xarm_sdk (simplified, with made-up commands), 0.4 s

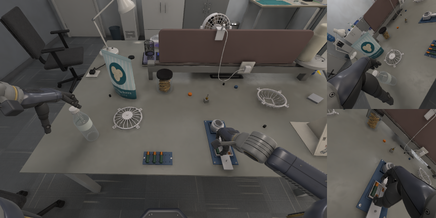R 409 -249 52, -1 1 -100, 100 -1 -1, 38, tips 15 11 124, 15 83 126, 6 44 74, -10 41 64, -22 40 58. L 408 338 254, 0 0 -100, -91 42 0, 96, tips 15 12 123, 21 -106 124, 4 -106 125, -13 -107 122, -28 -104 102. Base. Head 0 48. Camera 111 0 626, 67 0 -74, 0 -100 0
right.set_servo_cartesian([409.1, -249.1, 52.1, -179.6, -0.4, 89.6])
right.set_gripper_position(333)
right.move_thumb(15.0, 10.5, 124.4)
right.move_index(15.1, 82.6, 125.7)
right.move_middle(6.0, 43.6, 73.6)
right.move_ring(-9.7, 41.1, 64.3)
right.move_little(-21.6, 39.8, 58.1)
left.set_servo_cartesian([407.5, 337.6, 254.3, 179.8, 0.1, -114.9])
left.set_gripper_position(850)
left.move_thumb(15.0, 12.0, 123.1)
left.move_index(21.1, -105.7, 124.2)
left.move_middle(4.0, -106.2, 125.3)
left.move_ring(-12.5, -106.9, 121.5)
left.move_little(-28.1, -104.4, 102.2)
base.move(0.0, 0.0, 0.0)
head.move(0.1, 48.1)

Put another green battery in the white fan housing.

right.set_servo_cartesian([421.7, -242.2, 66.0, -179.6, -0.4, 89.6])
right.set_gripper_position(358)
right.move_thumb(15.1, 6.9, 124.4)
right.move_index(15.1, 86.6, 125.7)
right.move_middle(6.0, 43.7, 73.8)
right.move_ring(-9.7, 40.6, 65.4)
right.move_little(-20.7, 38.8, 59.7)
left.set_servo_cartesian([407.3, 337.4, 254.4, 179.9, 0.1, -114.9])
